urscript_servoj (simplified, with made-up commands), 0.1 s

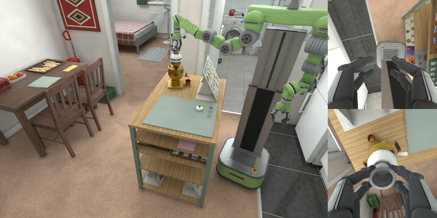R joints 95 55 45 13 123 146 28, 42 -802 1224, 2 -2 -100, 100 -1 2, 27, tips 19 -22 145, 18 21 146, -18 21 146, -18 -22 145. L joints -21 -26 -7 144 124 143 -125, 238 132 937, 0 0 -100, 0 -100 0, 40, tips 18 28 146, 18 -28 146, -18 -28 146, -18 28 146. Torso joints 839. Base. Camera 1540 21 1794, -68 -44 -58, -53 85 -2
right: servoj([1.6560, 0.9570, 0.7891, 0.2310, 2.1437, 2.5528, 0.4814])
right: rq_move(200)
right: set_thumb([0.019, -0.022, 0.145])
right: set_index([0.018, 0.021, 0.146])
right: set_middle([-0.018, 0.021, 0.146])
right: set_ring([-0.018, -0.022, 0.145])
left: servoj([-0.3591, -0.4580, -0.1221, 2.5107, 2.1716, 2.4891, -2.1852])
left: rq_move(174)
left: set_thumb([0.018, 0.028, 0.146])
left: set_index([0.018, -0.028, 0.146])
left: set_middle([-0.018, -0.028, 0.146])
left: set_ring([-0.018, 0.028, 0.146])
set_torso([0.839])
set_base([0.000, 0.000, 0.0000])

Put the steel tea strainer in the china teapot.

right: servoj([1.6597, 0.9219, 0.8071, 0.2544, 2.1565, 2.5516, 0.4835])
right: rq_move(230)
right: set_thumb([0.018, -0.013, 0.143])
right: set_index([0.018, 0.008, 0.142])
right: set_middle([-0.018, 0.007, 0.141])
right: set_ring([-0.018, -0.008, 0.141])
left: set_index([0.018, -0.027, 0.146])
left: set_middle([-0.018, -0.027, 0.146])
left: set_ring([-0.018, 0.027, 0.146])
set_base([0.000, 0.000, 0.0002])
